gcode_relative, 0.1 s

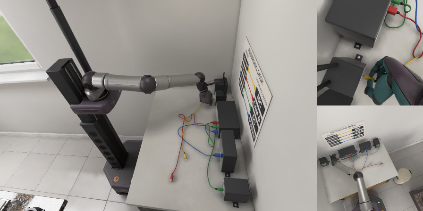R 764 201 34, 36 62 -70, -3 -74 -67, 0, tips 17 35 106, 19 55 108, 6 45 63, -10 43 55, -22 42 51. Base. Camera 694 -759 911, -24 70 -68, 97 16 -18

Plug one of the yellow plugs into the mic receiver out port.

G91 G1 X0.9 Y-0.4 Z0.1
